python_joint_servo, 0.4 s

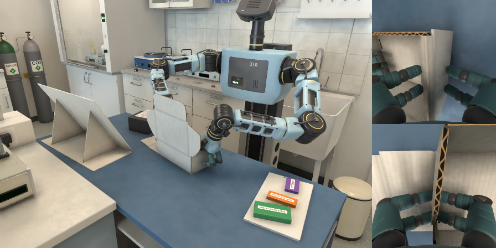R joints 83 37 -101 92 88 -77 -28, 472 -150 873, -8 1 -100, 12 99 0, 0, tips 19 -7 106, 19 6 106, -19 9 105, -19 -5 103. L joints 51 28 -54 89 74 -86 -49, 490 48 910, -5 -43 -90, 11 90 -43, 34, tips 19 25 110, 19 -25 109, -19 -25 109, -19 25 110. Torso joints 719. Base. Camera 1176 582 1407, -69 -62 -38, -67 74 1
right.servo_j([1.454, 0.650, -1.765, 1.607, 1.541, -1.349, -0.489])
right.gripper.move(0.000)
right.move_thumb(0.019, -0.007, 0.106)
right.move_index(0.019, 0.006, 0.106)
right.move_middle(-0.019, 0.009, 0.105)
right.move_ring(-0.019, -0.005, 0.103)
left.servo_j([0.884, 0.484, -0.936, 1.561, 1.292, -1.498, -0.859])
left.gripper.move(0.034)
left.move_thumb(0.019, 0.025, 0.110)
left.move_index(0.019, -0.025, 0.109)
left.move_middle(-0.019, -0.025, 0.109)
left.move_ring(-0.019, 0.025, 0.110)
torso.move(0.719)
base.move(0.000, 0.000, 0.000)

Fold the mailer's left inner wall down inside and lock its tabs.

right.servo_j([1.443, 0.644, -1.771, 1.596, 1.538, -1.342, -0.493])
right.move_thumb(0.019, -0.002, 0.103)
right.move_index(0.019, -0.002, 0.101)
right.move_middle(-0.019, 0.003, 0.102)
right.move_ring(-0.019, -0.001, 0.102)
left.servo_j([0.888, 0.468, -0.975, 1.534, 1.242, -1.500, -0.854])
left.gripper.move(0.024)
left.move_thumb(0.019, 0.018, 0.108)
left.move_index(0.019, -0.020, 0.108)
left.move_middle(-0.019, -0.020, 0.107)
left.move_ring(-0.019, 0.016, 0.108)
